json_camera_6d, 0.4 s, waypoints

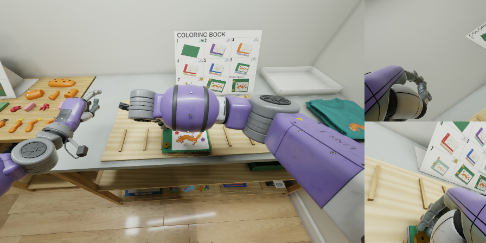R -62 13 536, -1 65 76, 45 -68 58, 17, tips 14 29 125, 24 61 125, 6 61 125, -10 43 56. L -320 -46 491, 3 -14 99, -3 99 14, 0, tips 33 -78 95, 29 -110 121, 5 -40 64, -10 -38 59. Base. Head -3 49. Camera 457, 0 -65 -76
{"right": {"position": [-0.062, 0.013, 0.536], "rotation": [-0.894, -0.345, 0.286, 0.448, -0.679, 0.582], "gripper": 0.017, "thumb": [0.014, 0.029, 0.125], "index": [0.024, 0.061, 0.125], "middle": [0.006, 0.061, 0.125], "ring": [-0.010, 0.043, 0.056]}, "left": {"position": [-0.320, -0.046, 0.491], "rotation": [0.999, 0.036, -0.026, -0.032, 0.990, 0.138], "gripper": 0.000, "thumb": [0.033, -0.078, 0.095], "index": [0.029, -0.110, 0.121], "middle": [0.005, -0.040, 0.064], "ring": [-0.010, -0.038, 0.059]}, "base": [0.000, 0.000, 0.000], "head": [-0.060, 0.862]}

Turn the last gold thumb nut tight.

{"right": {"position": [-0.062, 0.012, 0.537], "rotation": [-0.979, -0.160, 0.128, 0.205, -0.742, 0.639], "gripper": 0.021, "thumb": [0.014, 0.027, 0.125], "index": [0.024, 0.064, 0.126], "middle": [0.006, 0.064, 0.125], "ring": [-0.010, 0.043, 0.056]}, "left": {"position": [-0.320, -0.046, 0.492], "rotation": [0.999, 0.036, -0.026, -0.032, 0.990, 0.138], "gripper": 0.000, "thumb": [0.032, -0.078, 0.095], "index": [0.029, -0.110, 0.121], "middle": [0.005, -0.040, 0.064], "ring": [-0.010, -0.038, 0.059]}, "base": [0.000, 0.000, 0.000], "head": [-0.062, 0.862]}
